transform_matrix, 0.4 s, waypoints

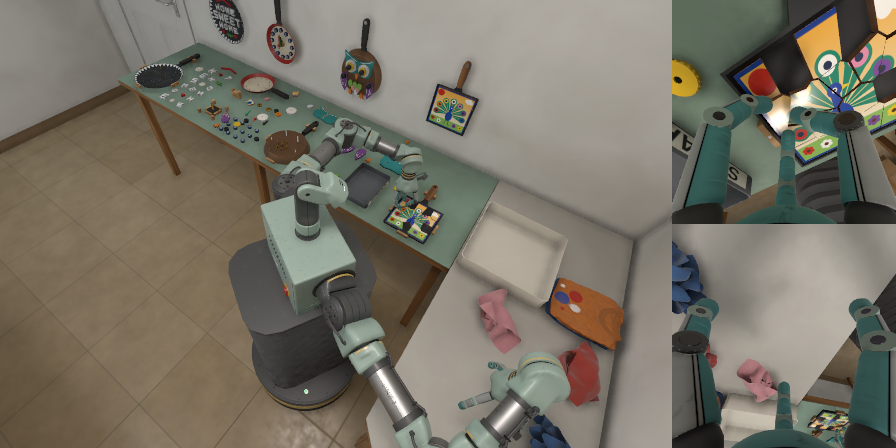R 312 -539 204, 0 0 -100, -31 95 0, 142, tips 0 -82 147, 71 41 147, -71 41 147. L 562 219 37, 2 -13 -99, 50 -86 12, 30, tips 0 16 142, 26 -8 146, -25 -8 146. Base. Camera -156 -484 1128, 29 52 -80, 91 -42 5
right matrix: -0.950 -0.312 0.000 0.312 -0.312 0.950 0.004 -0.539 -0.001 0.004 -1.000 0.204; gripper: 0.142; thumb: 0.000 -0.082 0.147; index: 0.071 0.041 0.147; middle: -0.071 0.041 0.147
left matrix: 0.865 0.501 0.021 0.562 0.499 -0.856 -0.132 0.219 -0.048 0.125 -0.991 0.037; gripper: 0.030; thumb: 0.000 0.016 0.142; index: 0.026 -0.008 0.146; middle: -0.025 -0.008 0.146
base: 0.000 0.000 0.000

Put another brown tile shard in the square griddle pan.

right matrix: -0.950 -0.312 -0.009 0.312 -0.312 0.950 -0.007 -0.538 0.011 -0.004 -1.000 0.204
left matrix: 0.868 0.483 0.113 0.559 0.496 -0.837 -0.230 0.222 -0.017 0.255 -0.967 0.033; gripper: 0.015; index: 0.008 -0.005 0.140; middle: -0.007 -0.005 0.140
